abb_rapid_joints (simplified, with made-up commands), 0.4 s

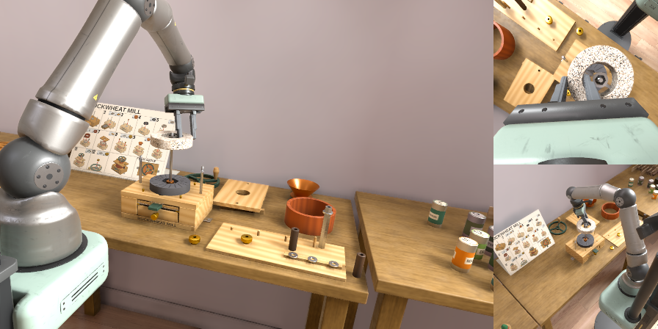R joints 25 29 25 91 -26 83 -30, 508 -112 251, -31 -24 -92, -61 79 0, 31. Torso joints 517. Base. Camera -475 -470 499, 94 16 -30, 20 -98 10
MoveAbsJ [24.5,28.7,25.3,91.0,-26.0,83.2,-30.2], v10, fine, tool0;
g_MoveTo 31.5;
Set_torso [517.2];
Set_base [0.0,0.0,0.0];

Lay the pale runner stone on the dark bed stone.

MoveAbsJ [25.1,33.4,25.8,94.4,-28.2,77.1,-27.1], v200, fine, tool0;
g_MoveTo 0.0;
